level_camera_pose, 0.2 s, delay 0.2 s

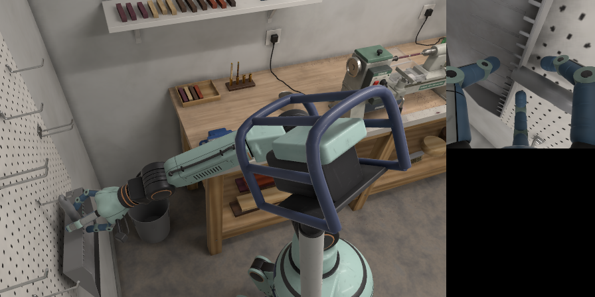R -362 791 493, -86 50 -13, -51 -86 8, 60, tips 0 -39 146, 33 19 146, -33 19 146. Camera 1935, 1 72 69, 100 -1 0
R409698373414550487449414508060t500500500i500500500m500500500

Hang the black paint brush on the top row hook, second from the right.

R427695379416552488446416512060m500500499
